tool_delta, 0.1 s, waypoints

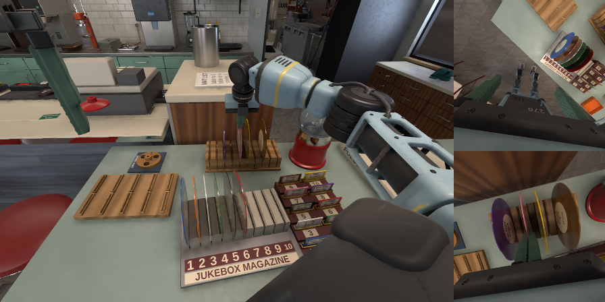R 50 364 618, 0 98 20, 100 -1 4, 1. L -193 89 130, 0 100 0, 85 0 53, 110. Base. Head -32 38. Camera 554, 0 62 79, 100 0 0

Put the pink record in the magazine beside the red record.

R506500447500500501499 L500500500500500500500 B500500500 E502499
